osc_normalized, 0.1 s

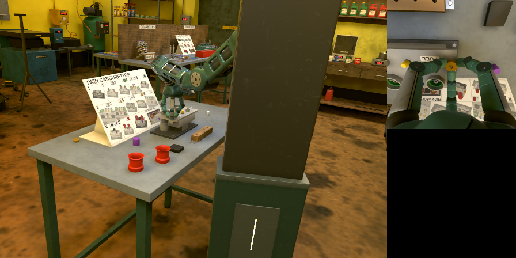R 460 335 109, 0 1 -100, -63 77 0, 20, tips 0 -19 152, 16 9 151, -15 8 151. Base. Camera -865 131 545, 94 7 -35, 10 -99 7

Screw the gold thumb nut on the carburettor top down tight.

[0.000, 0.000, 0.000, 0.000, 0.002, -0.298, 0.93, 0.000, 0.000, 0.000, -0.006, -0.005, 0.001, 0.000, 0.000, 0.000, 0.000, 0.000, 0.000]
